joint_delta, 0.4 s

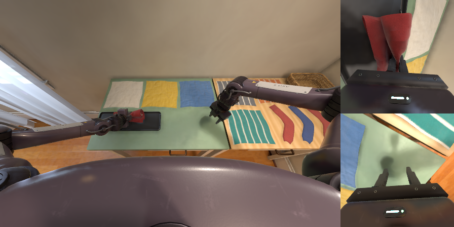R joints 83 52 -113 95 -62 -7 11, 453 -281 862, -1 0 -100, -86 -50 1, 51. L joints 52 63 -105 99 4 -36 5, 510 290 814, 67 0 -74, 74 1 67, 8. Torso joints 816. Base. Head 0 60. Camera 122 0 1509, 49 0 -87, 0 -100 0

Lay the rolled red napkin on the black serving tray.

R499500500500501500500500 L462475433475743504395499 E500499
